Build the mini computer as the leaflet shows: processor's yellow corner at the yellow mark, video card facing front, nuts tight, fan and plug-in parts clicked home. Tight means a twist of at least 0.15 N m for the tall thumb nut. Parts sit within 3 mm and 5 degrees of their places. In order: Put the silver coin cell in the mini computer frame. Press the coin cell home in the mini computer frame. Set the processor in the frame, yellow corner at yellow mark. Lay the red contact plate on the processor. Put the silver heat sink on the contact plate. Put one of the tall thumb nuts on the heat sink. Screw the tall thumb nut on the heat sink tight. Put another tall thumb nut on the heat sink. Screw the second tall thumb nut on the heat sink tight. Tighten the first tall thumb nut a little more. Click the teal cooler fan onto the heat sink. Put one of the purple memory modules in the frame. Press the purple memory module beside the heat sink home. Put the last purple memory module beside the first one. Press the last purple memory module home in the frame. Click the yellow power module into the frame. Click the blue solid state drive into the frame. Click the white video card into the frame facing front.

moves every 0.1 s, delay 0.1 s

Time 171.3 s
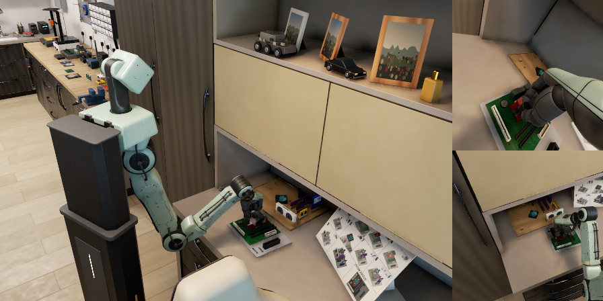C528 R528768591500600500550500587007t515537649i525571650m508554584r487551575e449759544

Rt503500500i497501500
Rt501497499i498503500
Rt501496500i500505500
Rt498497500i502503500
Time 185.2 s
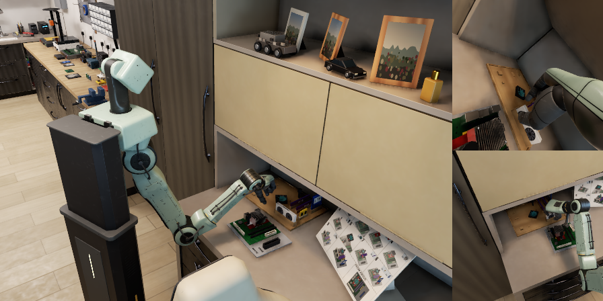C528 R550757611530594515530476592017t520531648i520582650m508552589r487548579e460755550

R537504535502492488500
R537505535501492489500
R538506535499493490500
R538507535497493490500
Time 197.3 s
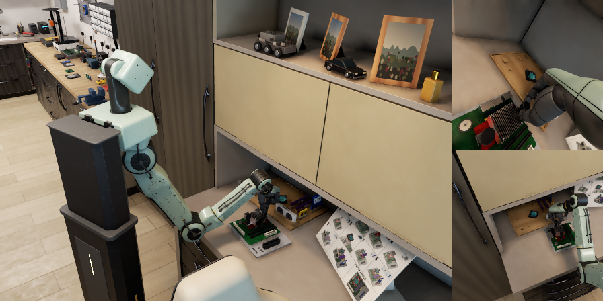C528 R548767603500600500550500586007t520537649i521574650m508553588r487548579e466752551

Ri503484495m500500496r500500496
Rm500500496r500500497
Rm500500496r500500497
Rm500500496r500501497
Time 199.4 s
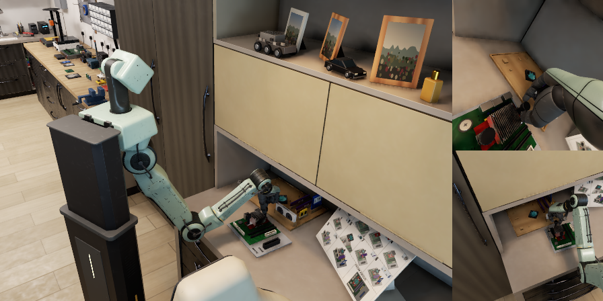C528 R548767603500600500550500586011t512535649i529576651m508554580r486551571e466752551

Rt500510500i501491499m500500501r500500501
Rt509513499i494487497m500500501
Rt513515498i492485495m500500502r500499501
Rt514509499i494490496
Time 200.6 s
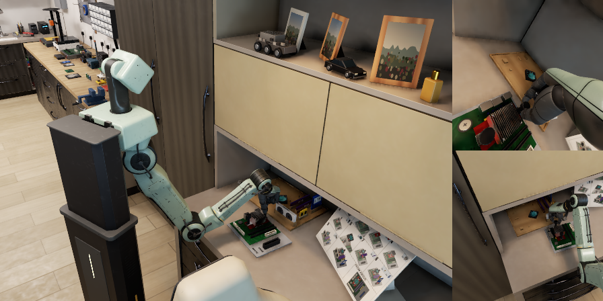C528 R548767603500600500550500586006t516538649i525572651m508553584r486550574e466752551

Rt504500499i498502500
Rt502496499i499505500m500500501
Rt501496500
Rt495498500i504502500
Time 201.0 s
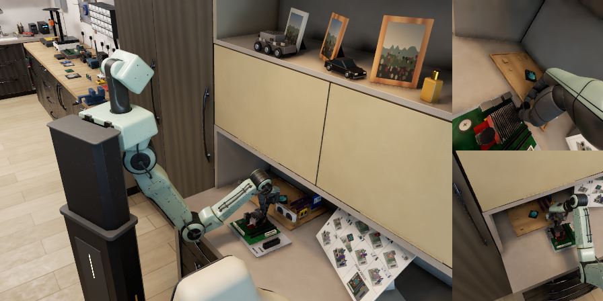C528 R548767603500600500550500586010t521536649i521576651m508554584r486550575e466752551

Rt489502500i511499500
Rt484506500i515494500
Rt486508500i512492500
Rt495509500i505491499
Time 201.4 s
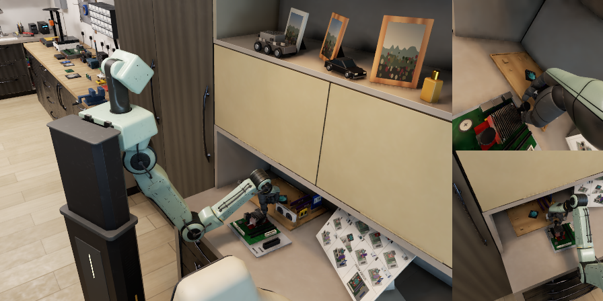C528 R548767603500600500550500586010t510536649i532576651m508554585r486550575e466752551

Rt506512499i497488497
Rt512515498i492485496
Rt514510499i493490497
Rt514509499
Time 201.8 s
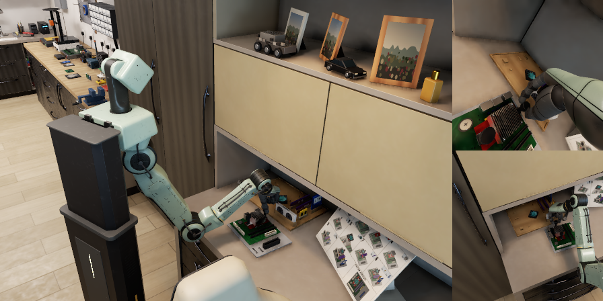C528 R548767602500600500550500586000t506544649i535565650m508554585r486550575e466752551

Rt514510498
Rt514512497i495490495
Rt514513496i494489495
Rt515514495i494488494
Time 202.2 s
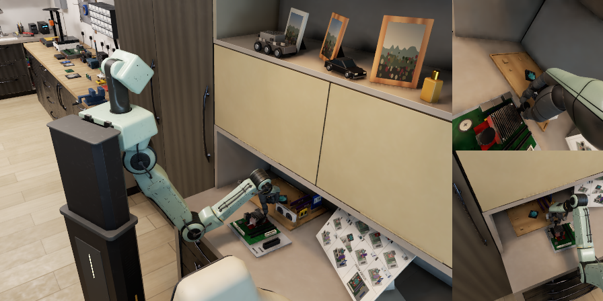C528 R548767603500600500550500586002t510540649i531569651m508554585r486550575e466752551

Rt514515495i494487495
Rt513517495
Ri498485495
Rt504500499i497501500
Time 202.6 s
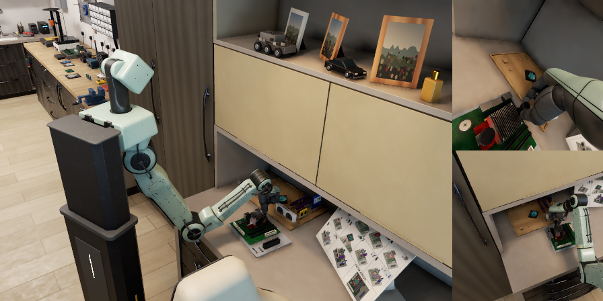C528 R548767603500600500550500586007t517537649i523572651m508554585r486550575e466752551

Rt502498499i498503500
Rt502496499i499505499
Rt498497500i502503500
Rt491500500i508501500
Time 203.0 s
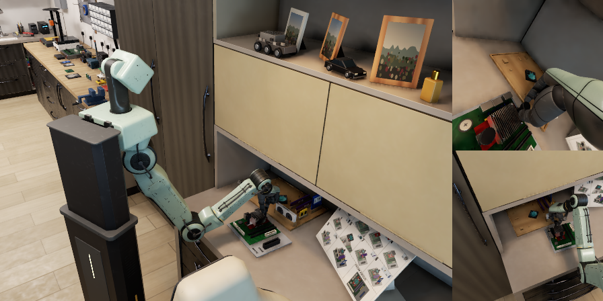C528 R548767603500600500550500586011t521535649i521576651m508554585r486550575e466753551

Rt485505500i513496500
Rt485508500i514492500
Rt491509500i508491500
Rt502511499i500490498
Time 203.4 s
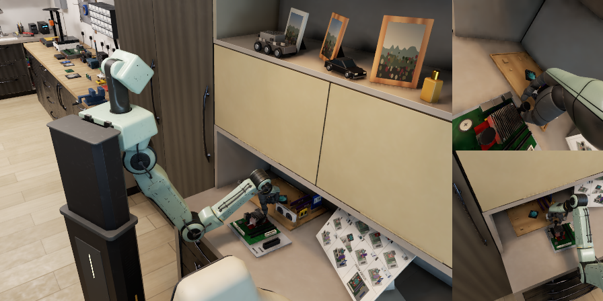C528 R548767603500600500550500586005t504539649i536572651m508554585r486550575e466752551

Rt511514499i494486496
Rt513515498i492485495
Rt514509499i494490497
hold
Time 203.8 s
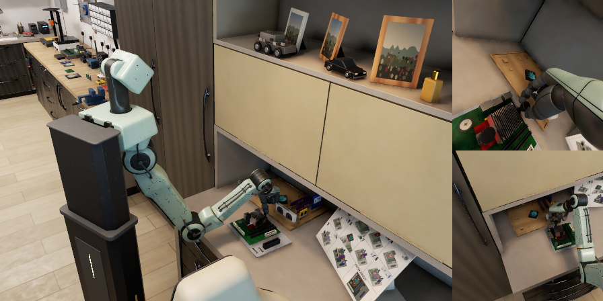C528 R548767602500600500550500586000t506544649i534566650m508554585r486550575e466752551

Rt515510497i495490495
Rt515512497i494489495
Rt515513496i494489495
Rt514514495i494488494
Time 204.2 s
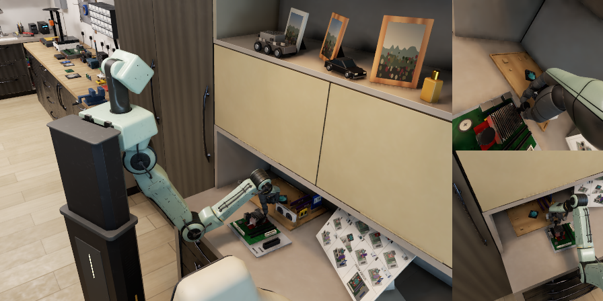C528 R548767603500600500550500586001t510541649i531569651m508554585r486550575e466752551

Rt513516494i495486494
Rt512517494
R499500500i499484495
Rt503499499i498502500
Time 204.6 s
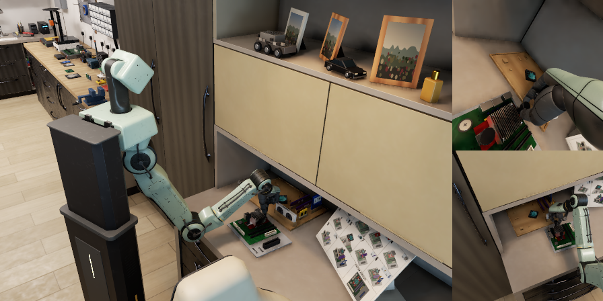C528 R548767603500600500550500586007t518537649i523573651m508554585r486550575e466752551

Rt502496500i498505500
Rt500496500i500505500
Rt494498500i505502500
Rt488502500i512498500
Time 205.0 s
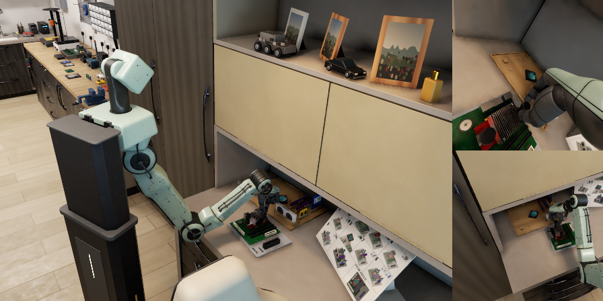C528 R548767603500600500550500586012t521534649i521577651m508554585r486550575e466753551

Rt484507500i515493500
Rt488509500i511491500
Rt497510500i503491499
Rt507513499i495488497
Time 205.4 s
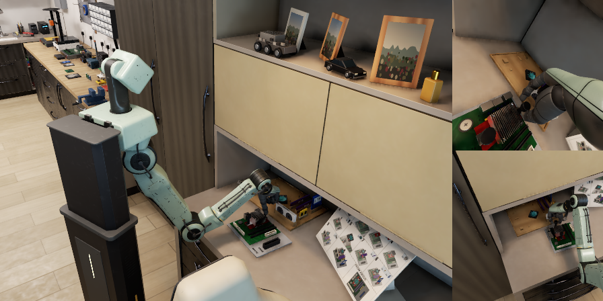C528 R548767603500600500550500586005t504539649i537572651m508554585r486550575e466753551

Rt513515498i492485495
Rt514510499i494490497
Rt514509499
Rt514510498i495490496
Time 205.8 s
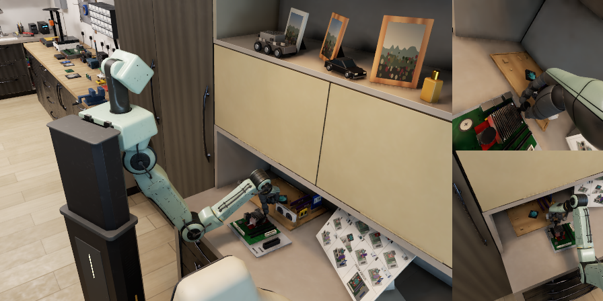C528 R548767603500600500550500586000t506544649i533566650m508554585r486550575e466753551

Rt514511497i494489495
Rt515513496
Rt515514495i495488494
Rt514516494i495487494
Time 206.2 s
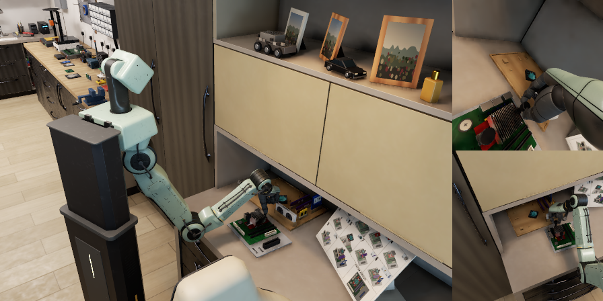C528 R548767603500600500550500586003t511539650i529570651m508554585r486550575e466753551

hold
Rt511518494i498485495
Rt504500499i497501500
Rt503497499i498504500
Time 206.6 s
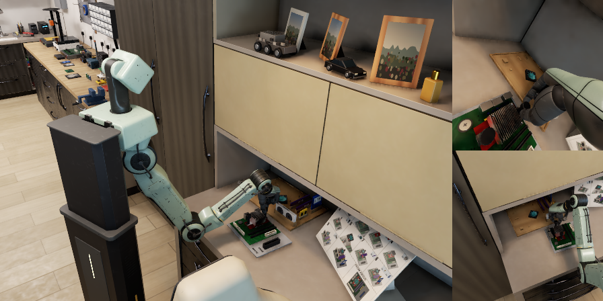C528 R548767603500600500550500586007t519537649i523573650m508554585r486550575e466753551

Rt501496500i498505500
Rt497497500i503503500
Rt490500500i510500500
Rt484505500i514495500
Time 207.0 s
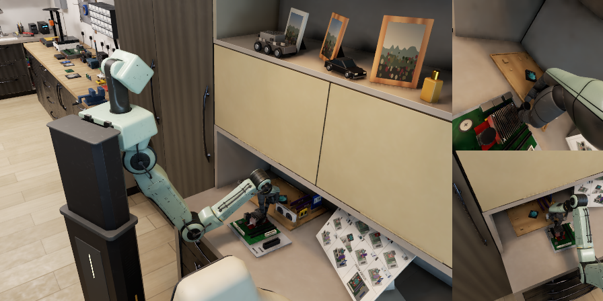C528 R548767603500600500550500586013t520533649i521578651m508554585r486550575e466753551

Rt485509500i513492500
Rt493510500i506491499
Rt504512499i498489498
Rt511514498i493485496
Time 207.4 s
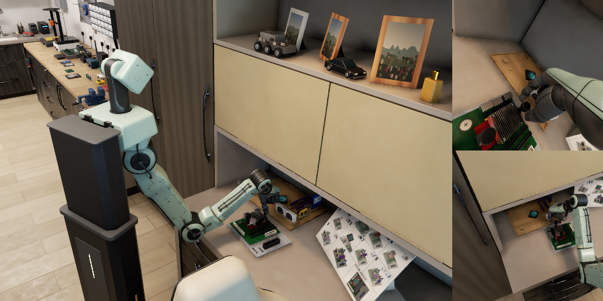C528 R548767603500600500550500586002t503541649i537570651m508554585r486550575e466753551

Rt513515498i493486496
Rt514509499i495490497
Ri495491496
Rt515510497i494490495
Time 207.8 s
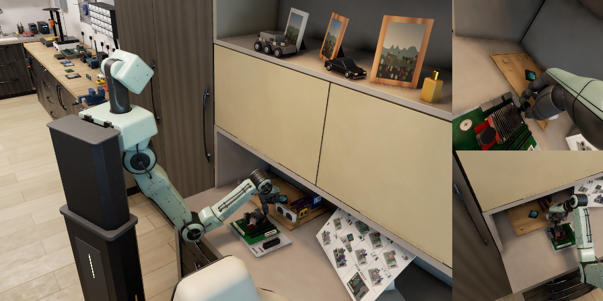C528 R548767603500600500550500586000t506543649i534566651m508554585r486550575e466753551

Rt515512497i494490495
Rt515513496i494489495
Rt514514495i494487494
Rt513516494
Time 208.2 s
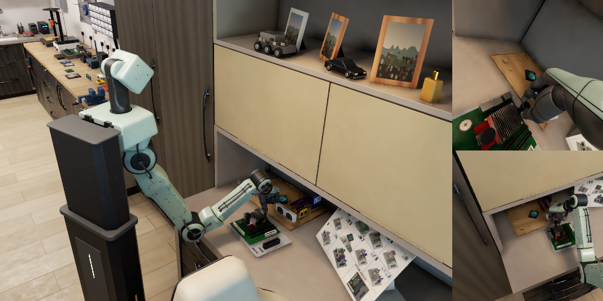C528 R548767603500600500550500586004t513539649i528571651m508554585r486550575e466753551

Rt512517494i497485494
Ri500484495
Rt503498500i498503500
Rt501496500i499505500
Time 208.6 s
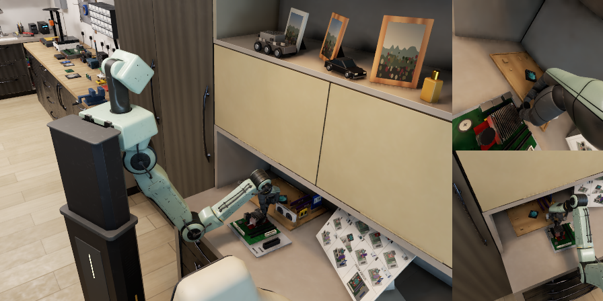C528 R548767603500600500550500586007t520537649i521573650m508554585r486550575e466753551

Rt499496500i501504500
Rt493499500i507501500
Rt486503500i513497500
Rt484508500i514493500
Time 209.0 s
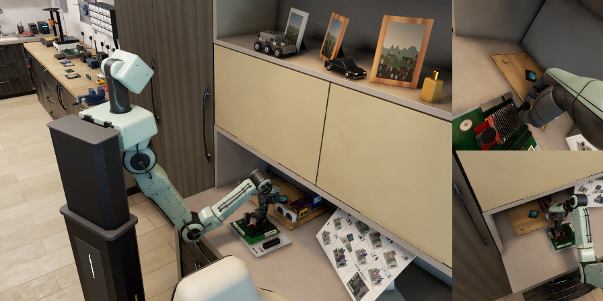C528 R548767603500600500550500586013t519533649i523577651m508554585r486550575e466753551

Rt489509500i509492500
Rt499511499i501490499
Rt509513498i495487496
Rt513515497i492485495
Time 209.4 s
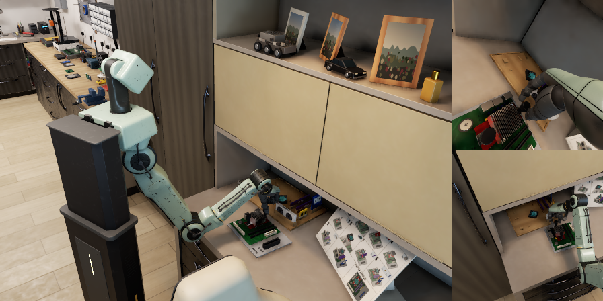C528 R548767603500600500550500586000t504542649i537569651m508554585r486550575e466753551

Rt514508499i494490497
Rt514508499i495491497
Ri495490496
Rt513511497i494489495
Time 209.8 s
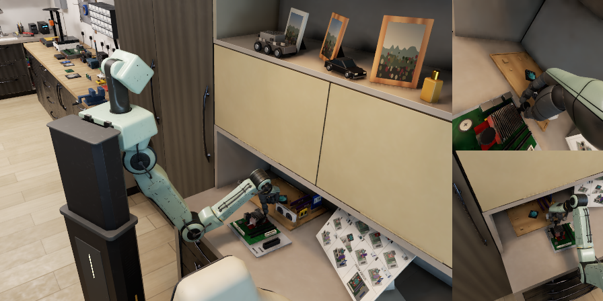C528 R548767603500600500550500586000t508543649i533567651m508554585r486550575e466753551

Rt514512496
Rt514514495i494488494
Rt514516494i495486494
Rt513517494i496485494
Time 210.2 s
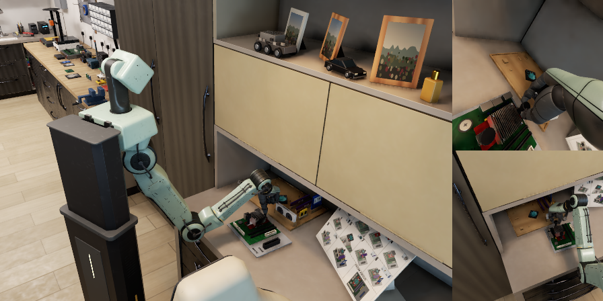C528 R548767603500600500550500586005t514538649i526572651m508554585r486550575e466753551

Ri499484495
Rt504500500i498502500
Rt502497500i499505500
Rt500496500
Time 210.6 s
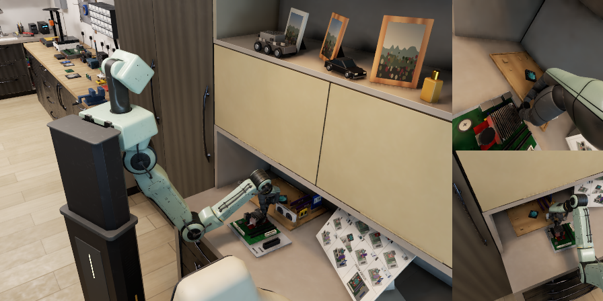C528 R548767603500600500550500586008t520537649i522574651m508554585r486550575e466753551

Rt495497500i504502500
Rt488501500i510499500
Rt484506500i514494500
Rt487509500i513492500
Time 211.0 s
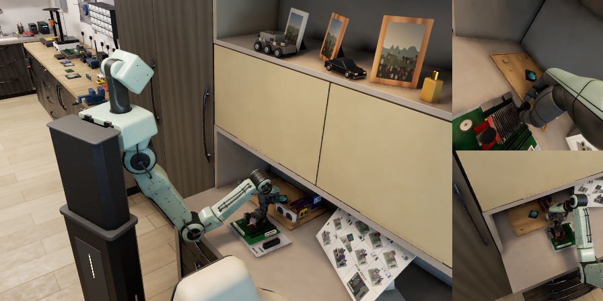C528 R548767603500600500550500586013t515533649i526577651m508554585r486550575e466753551

R500500500t496510499i505491499
Rt506513498i497488497
Rt512515498i492485496
Rt515510499i494490497
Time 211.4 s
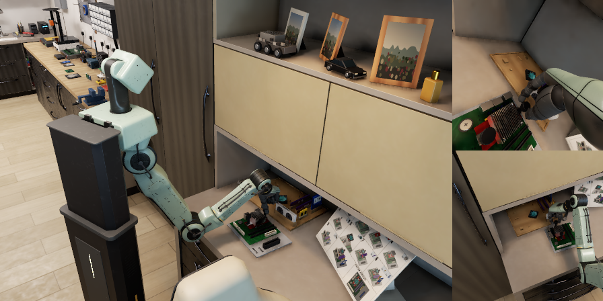C528 R548767602500600500550500586000t505544649i535566650m508554585r486550575e466753551

hold
Rt514510498i494490496
Rt514511497i494490495
Rt514512496i494489494
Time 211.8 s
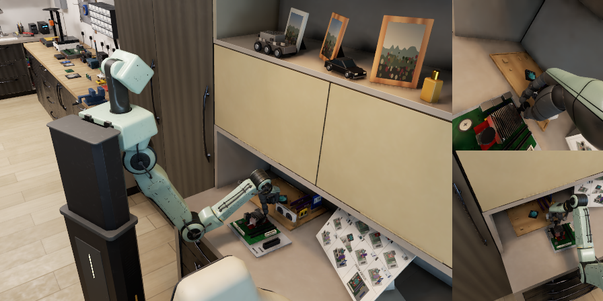C528 R548767603500600500550500586000t509542650i533567651m508554585r486550575e466752551

Rt514514495i494488494
Rt513515495i494487495
Rt512517495i495486495
Rt511518494
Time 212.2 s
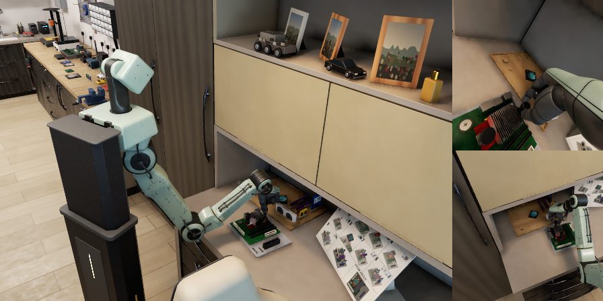C528 R548767603500600500550500586006t515538649i526572651m508554585r486550575e466753551

Rt504500499i498501500
Rt502498499i499503500
Rt501496500i499505500
Rt498497500i502503500
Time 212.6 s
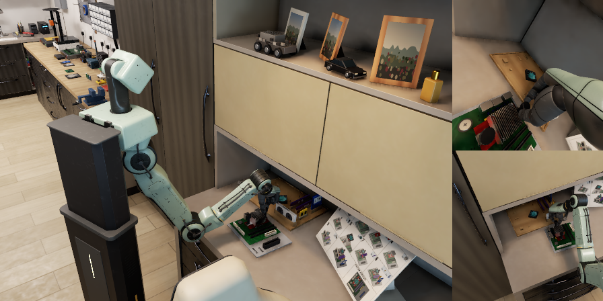C528 R548767603500600500550500586009t521536649i521575651m508554585r486550575e466753551

Rt491500500i508501500
Rt485504500i514496500
Rt484508500i514492500
R500500500t491509500i508491500
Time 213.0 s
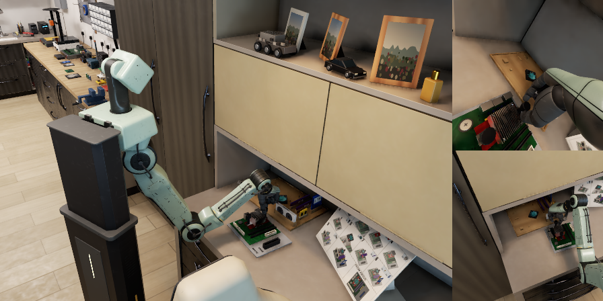C528 R548767603500600500550500586011t512535649i529577651m508554585r486550575e466753551

Rt502511499i500489498
Rt511514498i494486496
Rt513515498i492485495
Rt514509499i494490496
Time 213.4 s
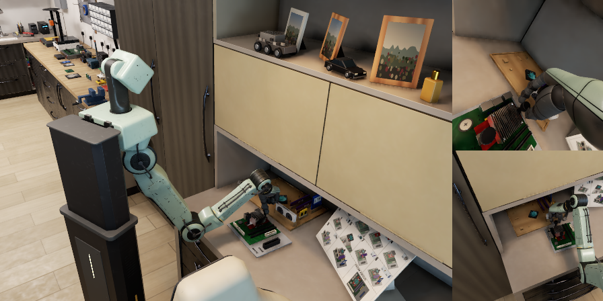C528 R548767602500600500550500586000t505544649i536565650m508554585r486550575e466753551

Ri494491496
Rt514510498
Rt514512497i494489495
Rt515513496i494488495
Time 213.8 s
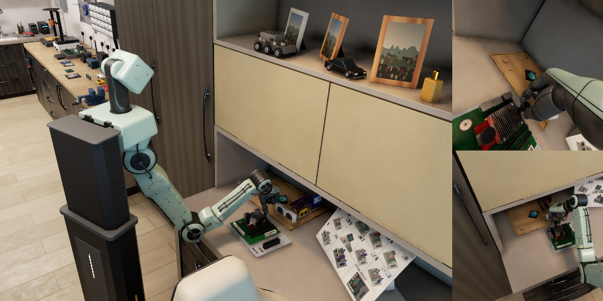C528 R548767603500600500550500586001t509541650i532568651m508554585r486550575e466753551

Rt515514495i494488494
Rt514516494i495486494
Rt512517494i496485494
Rt510518494
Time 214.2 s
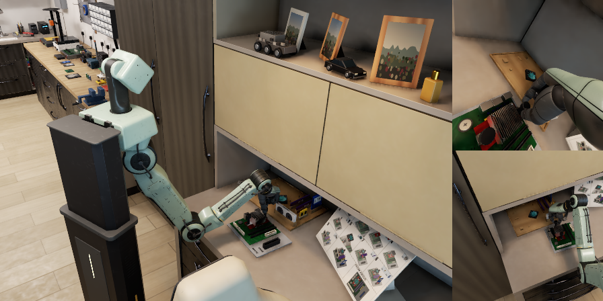C528 R548767603500600500550500586006t516538649i525572651m508554585r486550575e466753551

Rt503499499i498502500
Rt502496499i500505500
Rt500496500
Rt494498500i505502500
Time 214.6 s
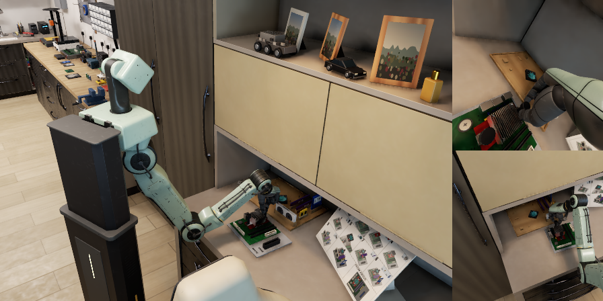C528 R548767603500600500550500586010t521535649i521576651m508554585r486550575e466753551

Rt487502500i511498500
Rt484507500i515494500
Rt488509500i511492500
Rt497510500i503491499
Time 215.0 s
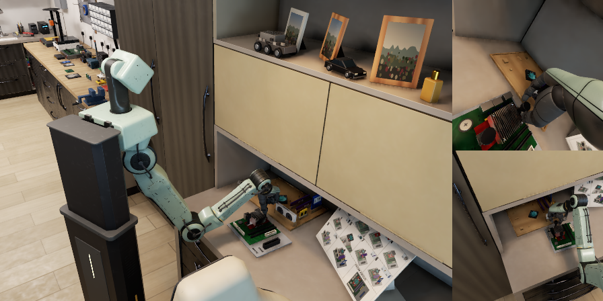C528 R548767603500600500550500586009t508536649i532575651m508554585r486550575e466753551

Rt507513499i495487497
Rt513515498i493485495
Rt515510499i495490497
Ri495490497
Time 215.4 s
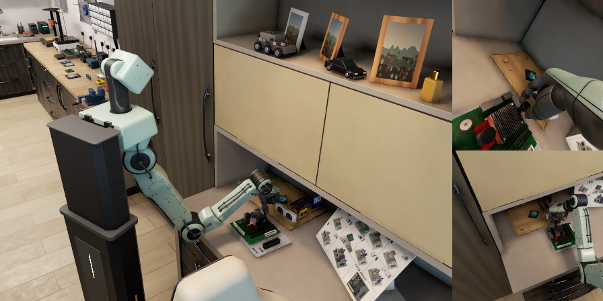C528 R548767602500600500550500586000t506544649i534566650m508554585r486550575e466753551

Rt514509498i494490496
Rt514511497i494489495
Rt514513496i493489495
Rt515514495i494488494
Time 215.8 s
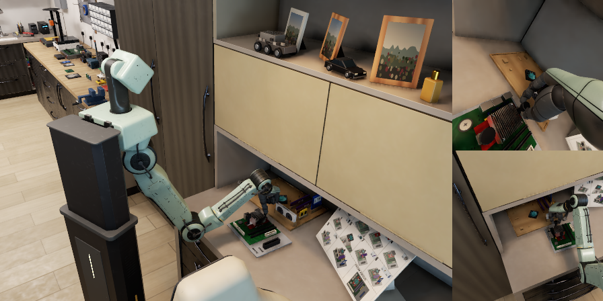C528 R548767603500600500550500586001t509540649i532568651m508554585r486550575e466753551

Rt514516495i494487495
Rt512517494
Rt511518494
Rt504500499i498501500
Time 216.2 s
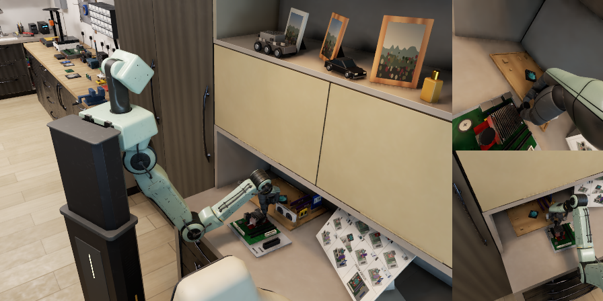C528 R548767603500600500550500586007t517537649i523573651m508554585r486550575e466753551

Rt502497500i498504500
Rt501496500i499505500
Rt497497500i503503500
Rt490500500i510500500
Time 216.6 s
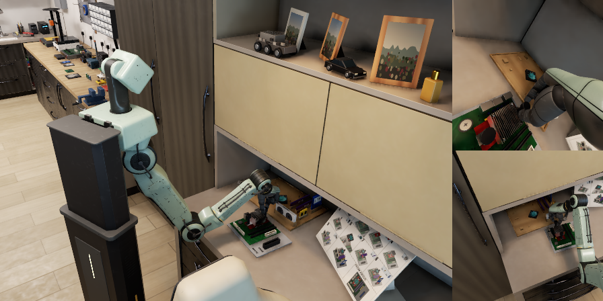C528 R548767603500600500550500586012t521534649i521577651m508554585r486550575e466753551

Rt485505500i514495500
R500500500t485509500i513492500
Rt493510499i506491499
Rt504512499i498489498
